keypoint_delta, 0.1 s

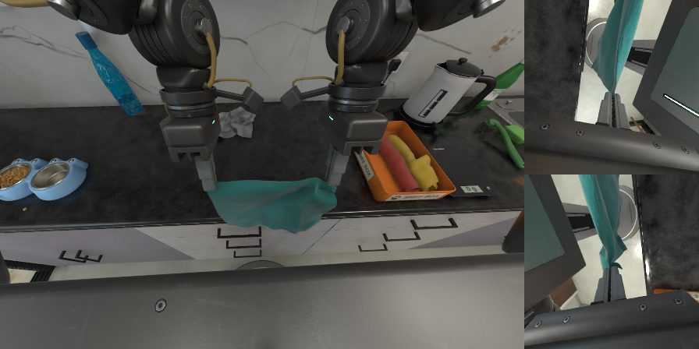R 128 265 172, 2 93 -38, -4 38 93, 2. L -93 265 162, 1 93 -38, 5 -38 -93, 3. Base. Head -3 56. Camera 521, 0 83 56, 100 0 0

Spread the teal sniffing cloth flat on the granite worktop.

R500500500500502504500498496 L500500500500498496500502504 B500500500
